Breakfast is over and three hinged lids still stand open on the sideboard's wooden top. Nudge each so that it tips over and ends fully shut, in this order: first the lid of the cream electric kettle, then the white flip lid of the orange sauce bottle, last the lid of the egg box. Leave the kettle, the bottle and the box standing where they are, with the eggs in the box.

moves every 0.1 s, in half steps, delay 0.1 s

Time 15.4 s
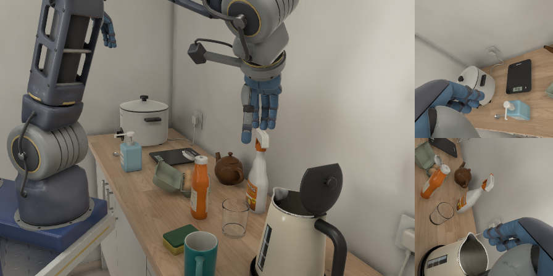C518 R528543381498600498541503591080t513490603i518589604m503590605r489590602e452478398 L427512494500600500471500404081t513510603i518411604m503411605r489410602e353472420

R563540473493530504500
R559538476494528505500
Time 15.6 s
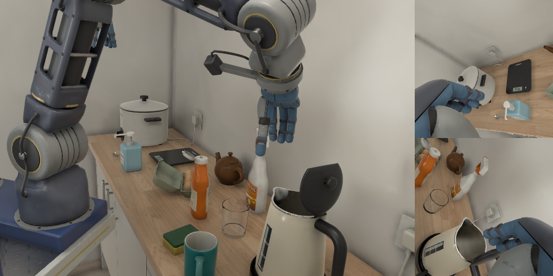C518 R533546379496600496548506587080t513490603i518589604m503590605r489590602e458480397 L427512494500600500471500404081t513510603i518411604m503411605r489410602e353472420

R548530481495524503500
R531522487496516501500
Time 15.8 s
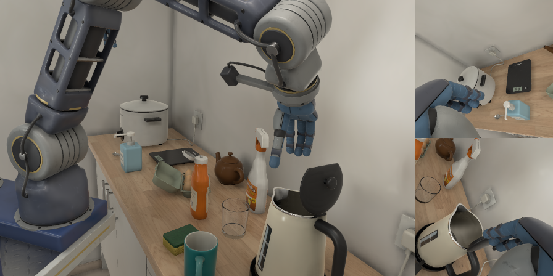C518 R539550377494600494556508582080t513490603i518589604m503590605r489590602e462482396 L427512494500600500471500404081t513510603i518411604m503411605r489410602e353472420

R514510494498508499500
R505502497
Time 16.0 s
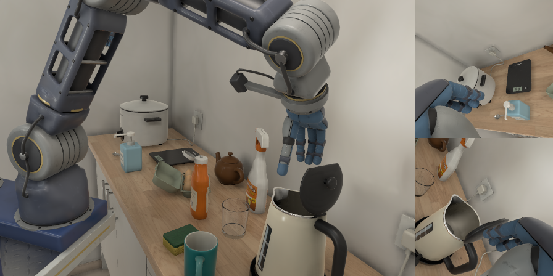C518 R541551376494600494559509580080t513490603i518589604m503590605r489590602e463483396 L427512494500600500471500404081t513510603i518411604m503411605r489410602e353472420

hold
hold
hold
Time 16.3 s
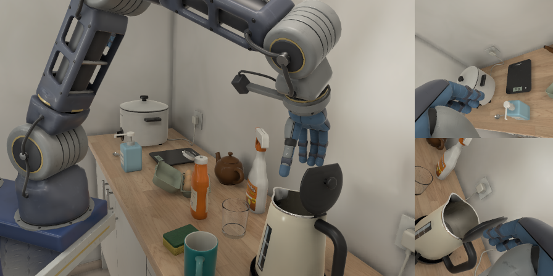C518 R541551376494600494559509580080t513490603i518589604m503590605r489590602e463483396 L427512494500600500471500404081t513510603i518411604m503411605r489410602e353472420

hold
hold
R497498497
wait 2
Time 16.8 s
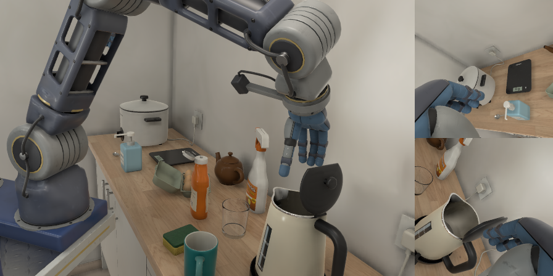C518 R541551376494600494559509580080t513490603i518589604m503590605r489590602e463483396 L427512494500600500471500404081t513510603i518411604m503411605r489410602e353472420

hold
R509506497498506501500
R523518494498512501500
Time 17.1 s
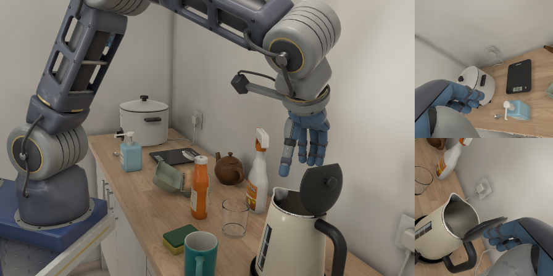C518 R541552375494600493560509579080t513490603i518589604m503590605r489590602e464483396 L427512494500600500471500404081t513510603i518411604m503411605r489410602e353472420

R537540495495522503500
R542554498494526505500
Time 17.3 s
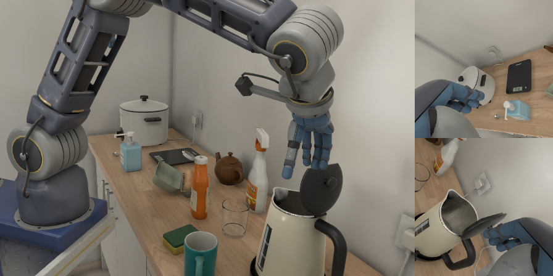C518 R544554375493599493564510576080t513490603i518589604m503590605r489590602e467485396 L427512494500600500471500404081t513510603i518411604m503411605r489410602e353472420

R525548514495520503500
R503534524498512501500
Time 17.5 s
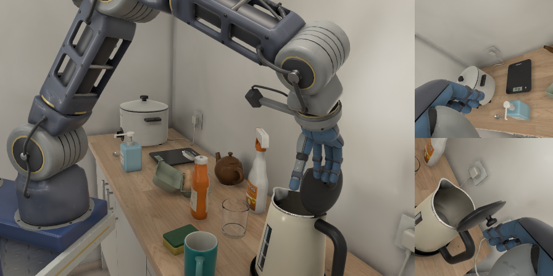C518 R549560375490599491570513570080t513490603i518589604m503590605r489590602e470486397 L427512494500600500471500404081t513510603i518411604m503411605r489410602e353472420

R486514533498504501500
R480500538497500503500
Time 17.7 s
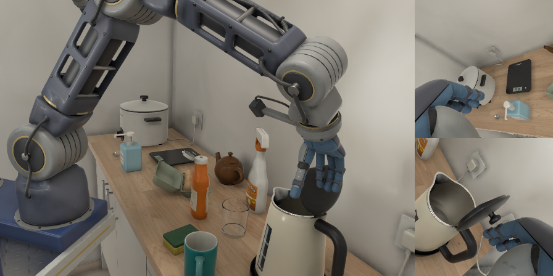C518 R548564380489599490573515567080t513490603i518589604m503590605r489590602e469485399 L427512494500600500471500404081t513510603i518411604m503411605r489410602e353472420

R477494541494500505500
R475496547491500508500
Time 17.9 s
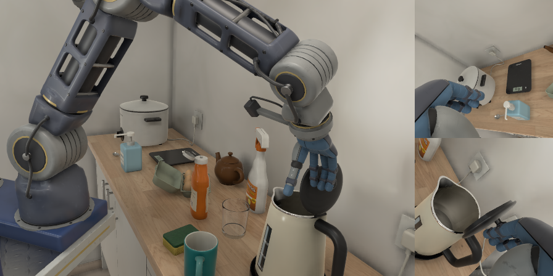C518 R545563384487599488572517567080t513490603i518589604m503590605r489590602e466483401 L427512494500600500471500404081t513510603i518411604m503411605r489410602e353472420

R472504556488500511500
R469518566487500515500
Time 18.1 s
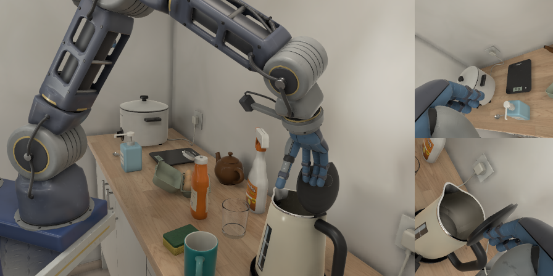C518 R543563388485598486572521566080t513490603i518589604m503590605r489590602e464482405 L427512494500600500471500404081t513510603i518411604m503411605r489410602e353472420

R471536562487500517500
R476550551487500515500
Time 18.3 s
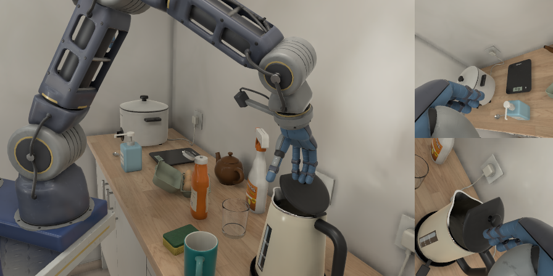C518 R539567397478595479570530565080t513490603i518589604m503590605r489590602e463481409 L427512494500600500471500404081t513510603i518411604m503411605r489410602e353472420

R486554533491500510500
R490550518494500506500
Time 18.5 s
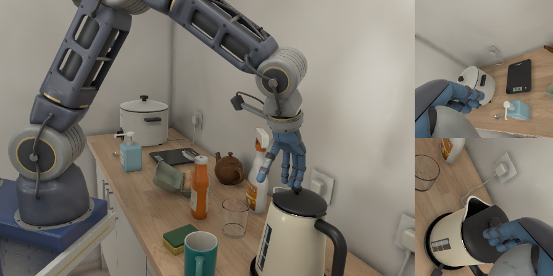C518 R538572401474594476569535564080t513490603i518589604m503590605r489590602e465482411 L427512494500600500471500404081t513510603i518411604m503411605r489410602e353472420

R496538505
R498526499
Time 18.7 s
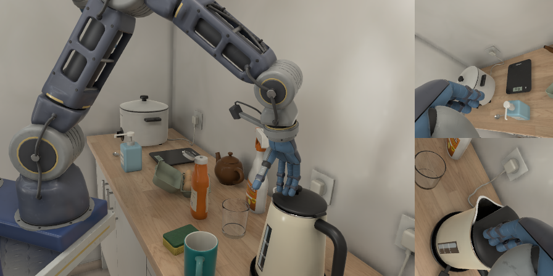C518 R537577402472593474568538563080t513490603i518589604m503590605r489590602e467483412 L427512494500600500471500404081t513510603i518411604m503411605r489410602e353472420

R497518497
R495518496
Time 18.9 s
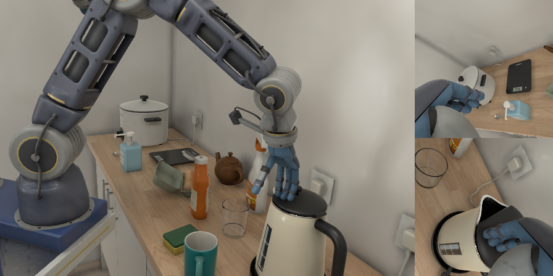C518 R537578402473593475568537563080t513490603i518589604m504587605r489590602e467483412 L427512494500600500471500404081t513510603i518411604m503411605r489410602e353472420

Rm499504501
R495512494m499505501
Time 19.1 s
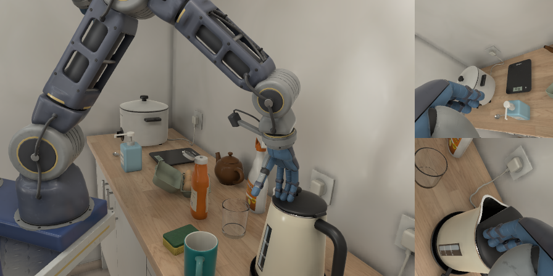C518 R538579402474593475569536563080t513490603i518589604m504586605r489589602e467483412 L427512494500600500471500404081t513510603i518411604m503411605r489410602e353472420

Rm499506501
Rm499507501
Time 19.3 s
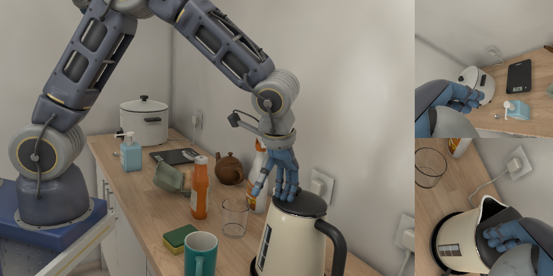C518 R538579402475594475569535563080t513490603i518589604m504586605r489590602e467483412 L427512494500600500471500404081t513510603i518411604m503411605r489410602e353472420

Rm499508501 L499500498
R495506494m499509500 L504506495
R495498496498500506500 L511518491500498500500
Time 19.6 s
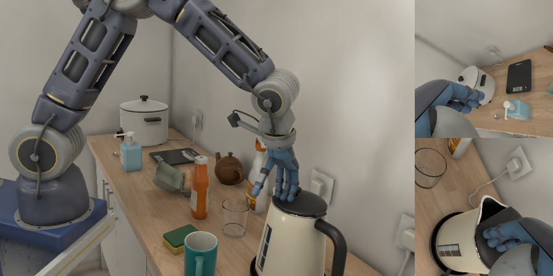C518 R538578402475594475569535563080t513490603i518589604m504586606r489590602e467483412 L427513494500600500471500404081t513510603i518411604m503411605r489410602e353472420

R496482501m499509499 L531540480495490494500
R495464509m499509499 L549560471488480490500
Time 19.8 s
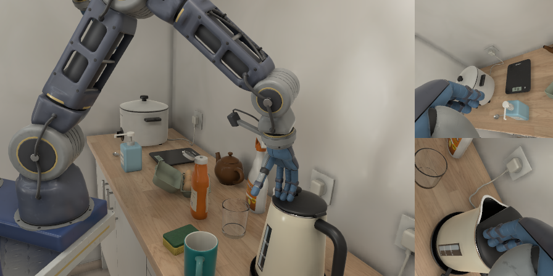C518 R537578402474593475568536563080t513490603i518589604m503590606r489590602e466483412 L429515493500600499472500404081t513510603i518411604m503411605r489410602e355472421

R494448521m500501500 L559572466485472487500
R490442533m501496500 L561576464486470485500
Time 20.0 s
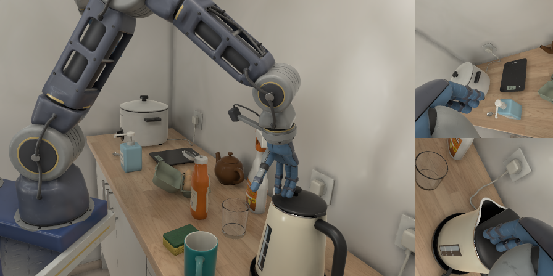C518 R537573404473593475568537563080t513490603i518589604m503596605r489590602e464481413 L436523490505600494480495402081t513510603i518411604m503411605r489410602e358471424

R487446542m501494500 L561578464486468485500
R486452546 L562580462484468485500
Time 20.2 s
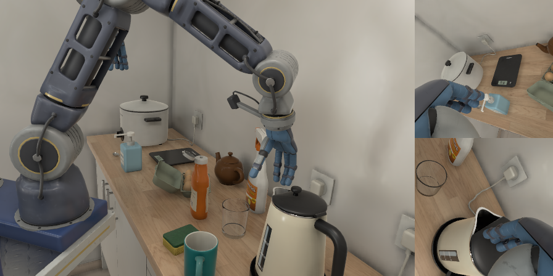C518 R535566409473593475568537563080t513490603i518589604m503592605r489590602e460480415 L444533485512599489494490401081t513510603i518411604m503411605r489410602e362471429

R485458550 L563580465484468485500
R484462552 L563580465484468485500
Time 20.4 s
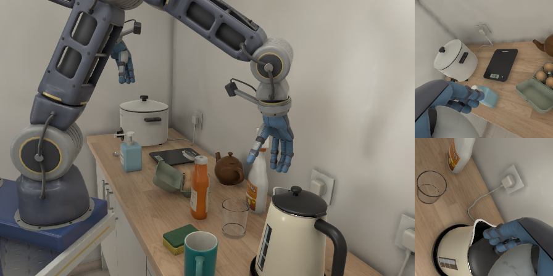C518 R534563413473593475568537563080t513490603i518589604m504590605r489590602e457478416 L450540482518597486502485401081t513510603i518411604m503411605r489410602e367472436

R484466552 L562580467484468485500
R485470548 L562580467484468485500
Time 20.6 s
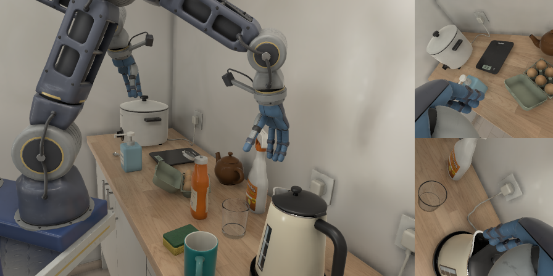C518 R533559419473593475568537563080t513490603i518589604m504590605r489590602e454477417 L457549478524595483513479403081t513510603i518411604m503411605r489410602e373473443

R490478534 L562580469484468485500
R494488521 L559580470484468485500
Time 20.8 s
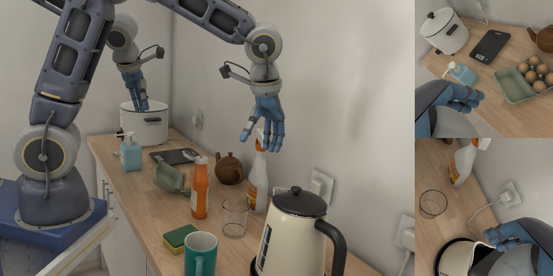C518 R531556424473593475568537563080t513490603i518589604m504590605r489590602e452476418 L464557475532593480523472407081t513510603i518411604m503411605r489410602e381476449

R496494507 L556574473486470485500
L551566478487474488500
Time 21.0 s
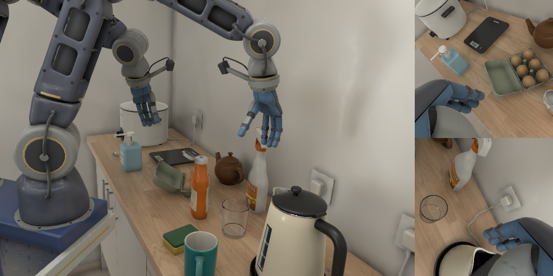C518 R531555426472593475568538563080t513490603i518589604m504590605r489590602e452476418 L471566472539590479532465412081t513510603i518411604m503411605r489410602e388479453

L538548484490480491500
L522530490494488494500
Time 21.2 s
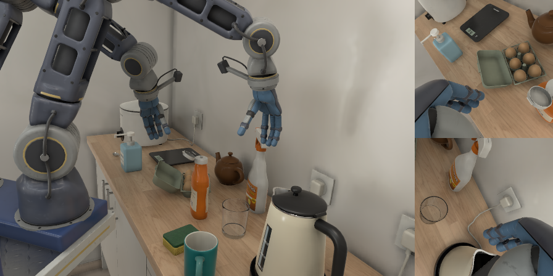C518 R531555426472593475568537563080t513490603i518589604m504590605r489590602e452476418 L476573470544587479538460417081t513510603i518411604m503411605r489410602e394482456

L508512494497494495500
hold
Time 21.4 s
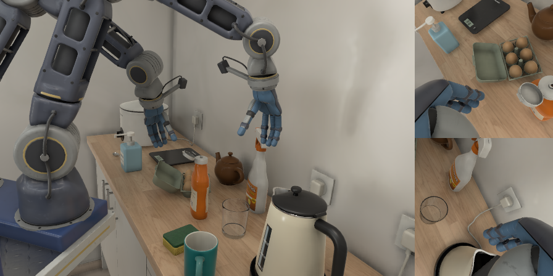C518 R531555426472593475568537563080t513490603i518589604m504590605r489590602e452476418 L479576469547586479540458419081t513510603i518411604m503411605r489410602e396483456

L499498498500500500500
R498498499
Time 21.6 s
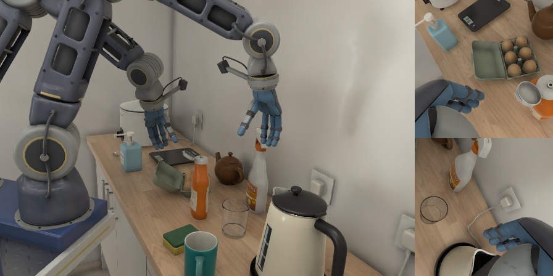C518 R531555426472593475568537563080t513490603i518589604m504590605r489590602e452476418 L479576469547586479541457419081t513510603i518411604m503411605r489410602e396483456

L499500498
L507510496497494497500
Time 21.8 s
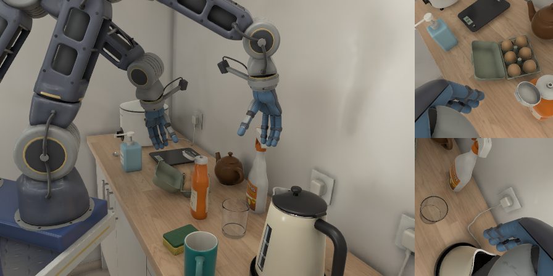C518 R531555426472593475568537563080t513490603i518589604m504590605r489590602e452476418 L479576469547586479541457419081t513510603i518411604m503411605r489410602e396483456

L519524493494488494500
L533540493492484491500
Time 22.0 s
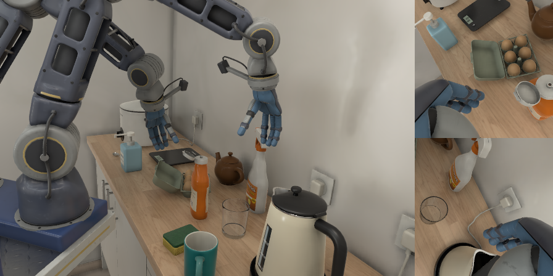C518 R531555426472593475568537563080t513490603i518589604m504590605r489590602e452476418 L480577469549585479542456421081t513510603i518411604m503411605r489410602e398485457

L544550494490480491500
L544536499494486494500
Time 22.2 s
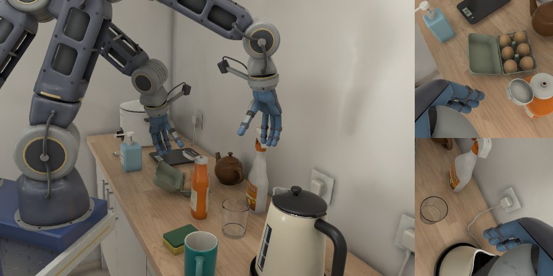C518 R531555426472593475568537563080t513490603i518589604m504590605r489590602e452476418 L486584468554582479547450427081t513510603i518411604m503411605r489410602e404489459

L537514503497494497500
L526490504
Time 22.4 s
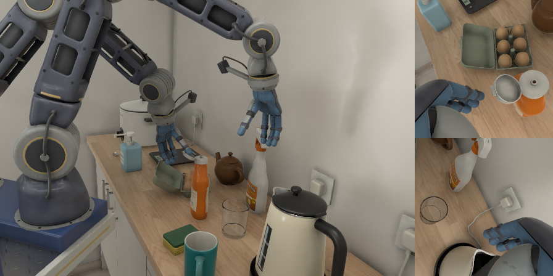C518 R531555426472593475568537563080t513490603i518589604m504590605r489590602e452476418 L489586469555581480548449429081t513510603i518411604m503411605r489410602e407491460

L520474502
L520464502
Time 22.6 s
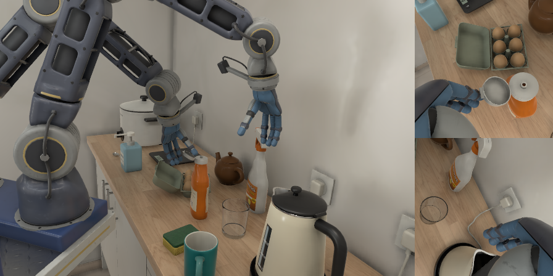C518 R531555426472593475568537563080t513490603i518589604m504590605r489590602e452476418 L492584469555581480548449429081t513510603i518411604m503411605r489410602e408492460

L524464505499500504500
L536468511497500516500
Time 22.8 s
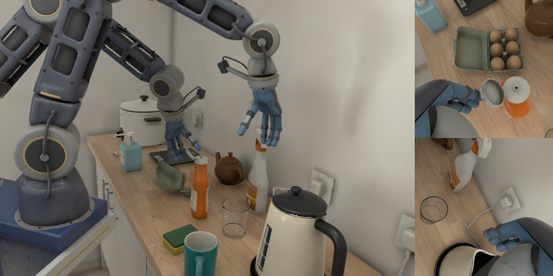C518 R531555426472593475568537563080t513490603i518589604m504590605r489590602e452476418 L495580470555581479548449429081t513510603i518411604m503411605r489410602e408493460

L548474515494500525500
L554488516493500529500
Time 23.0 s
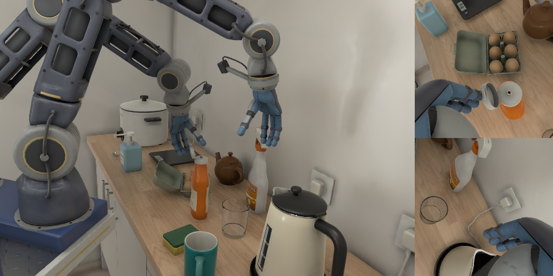C518 R531555426472593475568537563080t513490603i518589604m504590605r489590602e452476418 L499578471549584478552452430081t513510603i518411604m503411605r489410602e414498462

L554502516493500531500
L548512515494500527500
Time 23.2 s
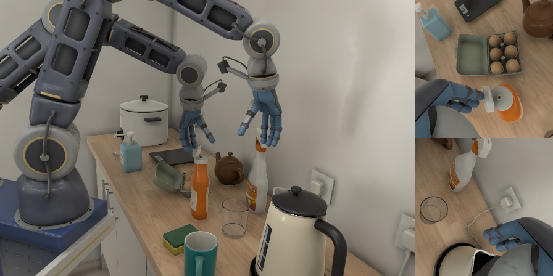C518 R531555426472593475568537563080t513490603i518589604m504590605r489590602e452476418 L505577473539589476558456431081t513510603i518411604m503411605r489410602e423508462

L538516512496500522500
L523516507498500512500
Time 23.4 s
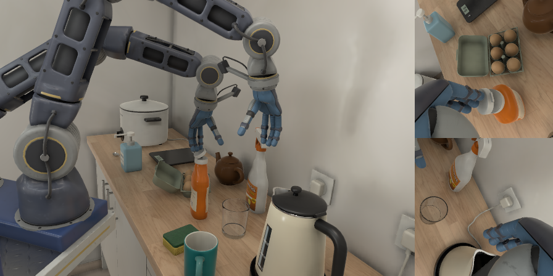C518 R531555426472593475568537563080t513490603i518589604m504590605r489590602e452476418 L509579475530592473562460432081t513510603i518411604m503411605r489410602e431518461

L510518503500500506500
L502514501
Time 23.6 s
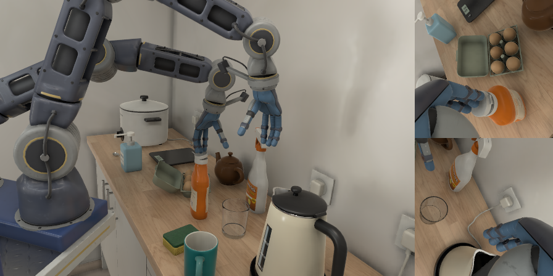C518 R531555426472593475568537563080t513490603i518589604m504590605r489590602e452476418 L511581475526593473563462432081t513510603i518411604m503411605r489410602e434522460

L500512500
L501512498499500498500
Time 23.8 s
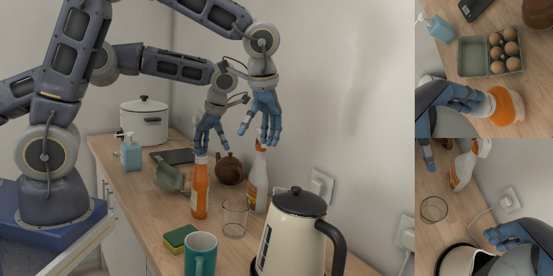C518 R531555426472593475568537563080t513490603i518589604m504590605r489590602e452476418 L511582476525593473564464432081t513510603i518411604m503412605r489410602e434523460

Lm500497501
Lm501496501
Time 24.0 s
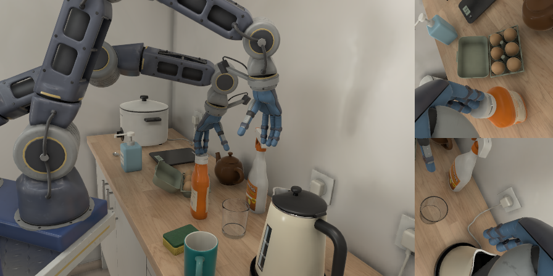C518 R531555426472593475568537563080t513490603i518589604m504590605r489590602e452476418 L511582476524593473564464432081t513510603i518411604m503413605r489410602e434523460

hold
Lm501495501
L499502498
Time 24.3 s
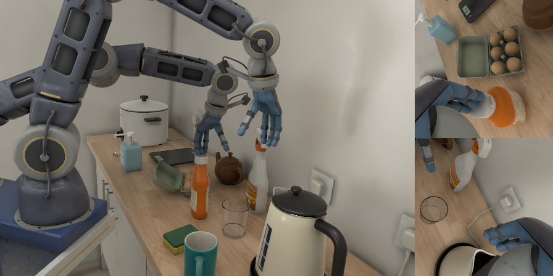C518 R531555426472593475568537563080t513490603i518589604m504590605r489590602e452476418 L511582476524593474564464432081t513510603i518411604m503413605r489410602e434523460

L494492500
L469486513497494491500m500494500
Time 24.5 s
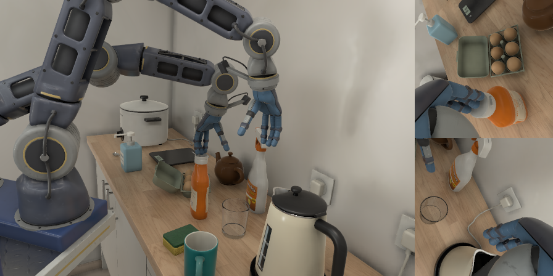C518 R531555426472593475568538563080t513490603i518589604m504590605r489590602e452476418 L511582476524593473564464432081t513510603i518411604m504411606r489410602e434522460

L437480529496488486500e426414551
L412486540495484482500m500500499e404402554
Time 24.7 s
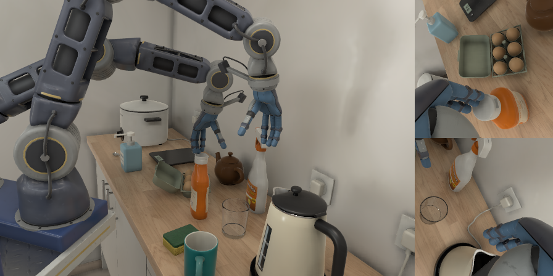C518 R531555426472593475568538563080t513490603i518589604m504590605r489590602e452476418 L503580480532591473565459436081t513510603i518411604m504407606r489410602e427514465

L402502541496482480500m500503500e399410544
L397516544493480481500m500503500
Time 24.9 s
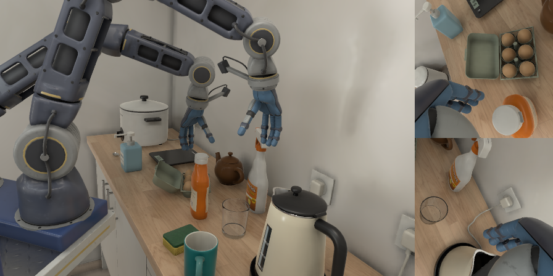C518 R531555426472593475568538563080t513490603i518589604m504590605r489590602e452476418 L493581485541588474566452442081t513510603i518411604m504409605r489410602e416504470

L398526546493480481500
L402536548495480482500
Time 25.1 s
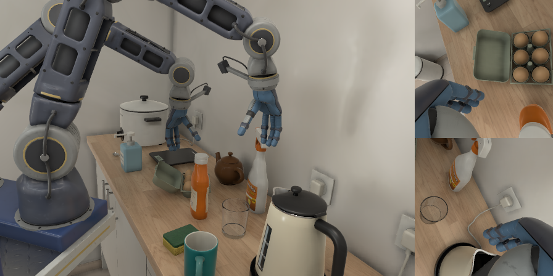C518 R531555426472593475568538563080t513490603i518589604m504590605r489590602e452476418 L485583489547585475566448447081t513510603i518411604m504410606r489410602e406497472

L405544544495480482500
L409552545493480481500
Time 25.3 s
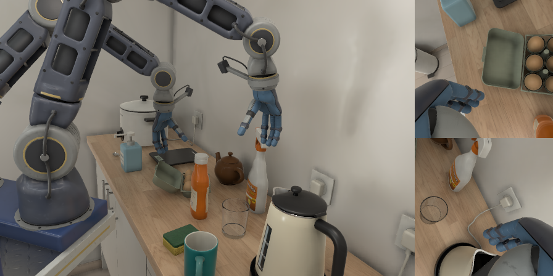C518 R531555426472593475568538563080t513490603i518589604m504590605r489590602e452476418 L473589495556580478566441454081t513510603i518411604m504410606r489410602e398493474

L415558547493480481500e447490530
L428564545495482482500e462504535
